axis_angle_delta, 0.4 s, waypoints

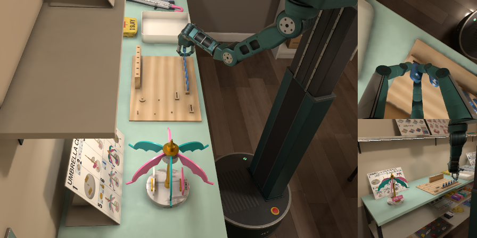R 264 -542 63, -6 -20 -98, 25 94 -21, 10, tips 0 -21 152, 8 5 152, -9 5 152. Base. Camera 881 903 1183, -27 -64 -72, -94 32 7

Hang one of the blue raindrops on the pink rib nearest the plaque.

position: 0.1 0.0 2.4; rotation: 0.98 0.08 -0.21 0.1; gripper: 0.0; thumb: 0.0 0.6 -0.2; index: -0.9 -0.6 -0.6; middle: 0.9 -0.6 -0.6
base: 0.0 0.0 0.0
